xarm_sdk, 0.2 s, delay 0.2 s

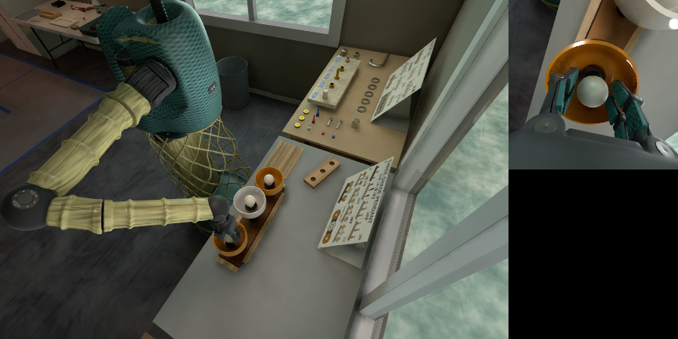R 482 -475 179, 2 -1 -100, 99 12 2, 58. Base. Camera 828 -752 1144, -33 51 -80, 90 43 -10
arm.set_servo_cartesian([481.8, -474.6, 178.7, 179.1, 0.7, 96.8])
arm.set_gripper_position(439)
base.move(0.0, 0.0, 0.0)

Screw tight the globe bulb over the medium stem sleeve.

arm.set_servo_cartesian([481.8, -475.0, 178.7, 179.7, 0.9, 140.3])
base.move(0.1, 0.0, 0.0)
